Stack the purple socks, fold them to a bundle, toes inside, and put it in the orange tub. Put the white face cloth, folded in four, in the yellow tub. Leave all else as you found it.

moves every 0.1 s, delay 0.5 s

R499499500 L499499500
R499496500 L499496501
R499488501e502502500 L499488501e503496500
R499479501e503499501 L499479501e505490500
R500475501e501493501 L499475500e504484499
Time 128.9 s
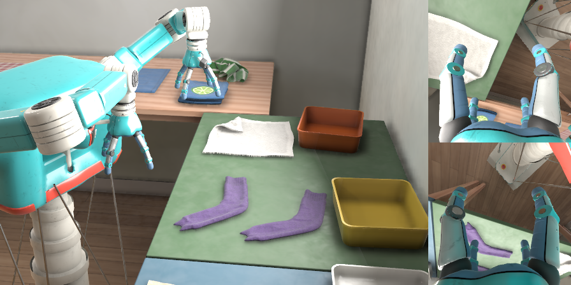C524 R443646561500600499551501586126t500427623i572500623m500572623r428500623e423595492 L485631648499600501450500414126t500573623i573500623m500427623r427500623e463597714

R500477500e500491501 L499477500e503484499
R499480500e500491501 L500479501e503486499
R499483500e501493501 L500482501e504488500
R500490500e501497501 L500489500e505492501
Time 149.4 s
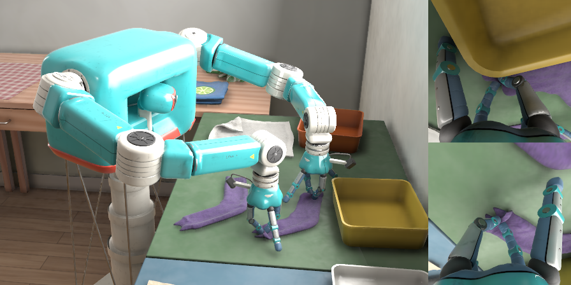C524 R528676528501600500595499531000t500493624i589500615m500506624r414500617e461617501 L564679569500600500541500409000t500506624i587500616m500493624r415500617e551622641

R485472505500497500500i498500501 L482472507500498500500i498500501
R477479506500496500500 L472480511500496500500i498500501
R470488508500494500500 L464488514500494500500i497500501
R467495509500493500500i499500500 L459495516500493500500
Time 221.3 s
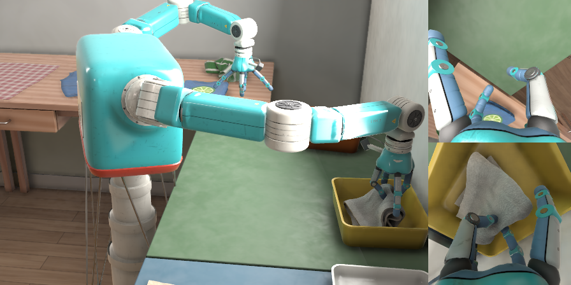C524 R606660539499600501600501490005t500487620i575500622m500506622r425500622e537605515 L523652701500600501483501401037t500525623i596500609m500475623r404500608e468588748

hold
R499498500500500500500t500521485i502500499m500466466r498500499
R498498500t500507495i510500495m500486486r490500495
Rt500488502i517500490m500514499r485500492
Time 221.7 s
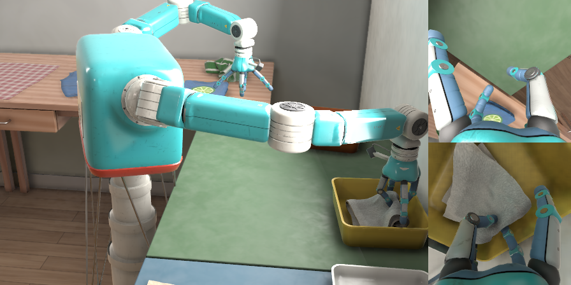C524 R609664538500600500600500491005t500487620i575500622m500506622r425500622e539607519 L522651701500600501483501401037t500525623i596500609m500475623r404500608e468588748

Rt500482503i515500490m500525501
Rt500481503i512500491m500527502r490500493
Rr493500495
Rt500497500m500507500r495500496
Rr497500497
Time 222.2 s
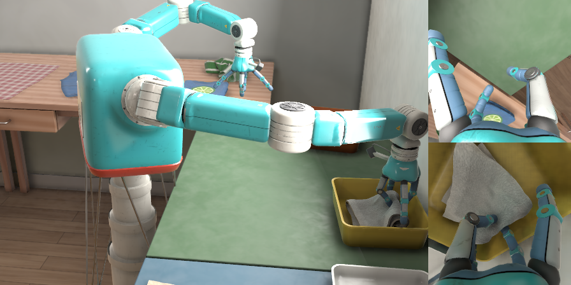C524 R609664538500600500600500491008t500486620i581500619m500507622r419500620e539607519 L523652701500600500483500401037t500525623i596500609m500475623r404500608e468588748

Rr497500497
R498499500m500499500r497500497
R497498500r498500498
R497497500
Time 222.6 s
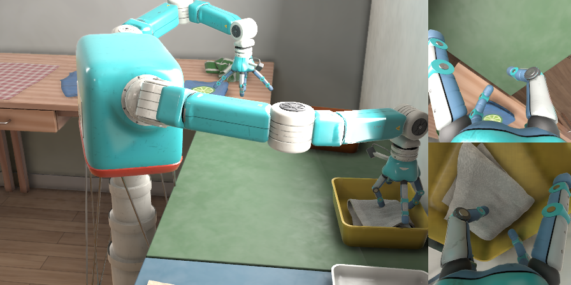C524 R609664538500600500600500491053t500466623i596500609m500533623r407500612e539607519 L523652701500600500483500401037t500525623i596500609m500475623r404500608e468588748

R497493500
R496486500r498500498
R495477500
R492471500500500499500r496500496e494483489
R485469501500500496500
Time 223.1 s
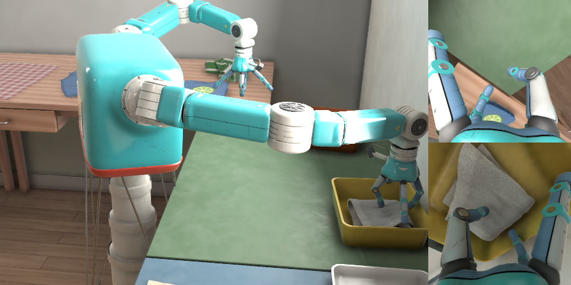C524 R608664538500600500600500491051t500468623i596500609m500532623r407500611e539607518 L523652701500600500483500401037t500525623i596500609m500475623r404500608e468588748

R475470502500500493500
R466471503500500490500
R460473504499500488500
R461476504499500489500
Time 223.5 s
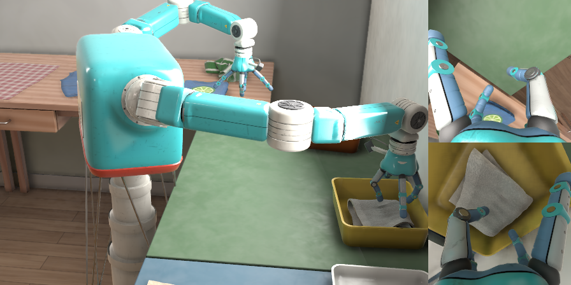C524 R607657539500600500600500491051t500468623i596500609m500532623r408500613e537602514 L523652701500600500483500401037t500525623i596500609m500475623r404500608e468588748

R470482503500499492500
R481489503500499495500
R492495502500500498500
R498498501
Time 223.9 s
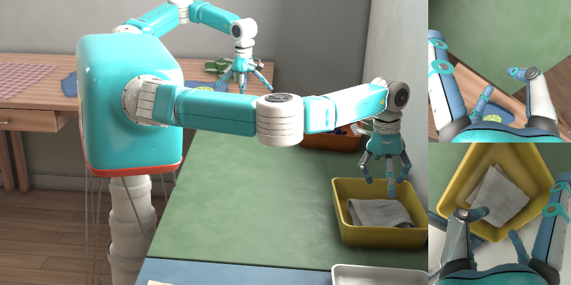C524 R597646539510599499599490491051t500468623i596500609m500532623r408500612e529596503 L522652701500600500483500401037t500525623i596500609m500475623r404500608e468588748

hold
hold
hold
hold
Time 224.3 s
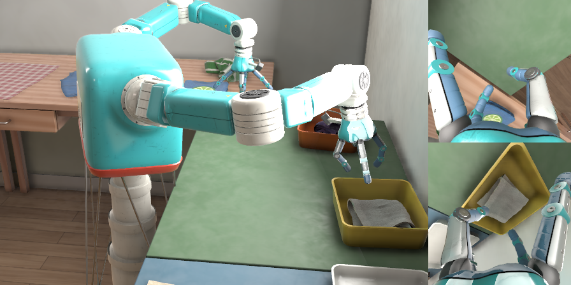C524 R585639540524597498597476491051t500468623i596500609m500532623r408500612e519591492 L522651701500600501483500401037t500525623i596500609m500475623r404500608e468588748

hold
hold
hold
hold
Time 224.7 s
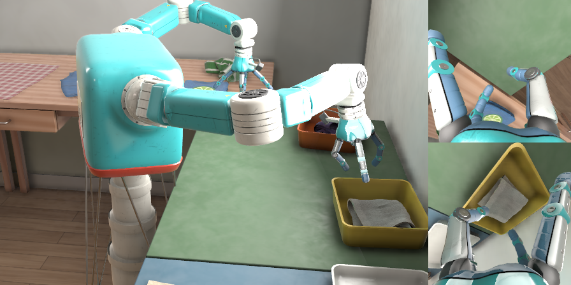C524 R584639540524597498597476491051t500468623i596500609m500532623r408500612e519591492 L522652701500600501483500401037t500525623i596500609m500475623r404500608e468588748

hold
hold
hold
hold
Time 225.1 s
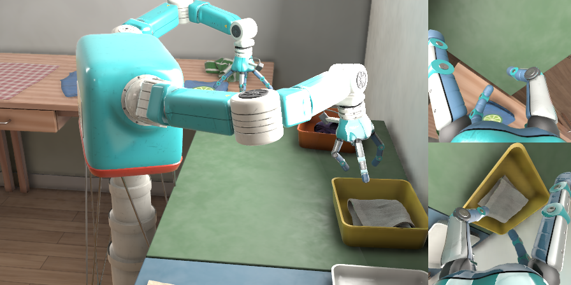C524 R584639540524597498597476491051t500468623i596500609m500532623r408500612e519591492 L522652701500600501483500401037t500525623i596500609m500475623r404500608e468588748

done
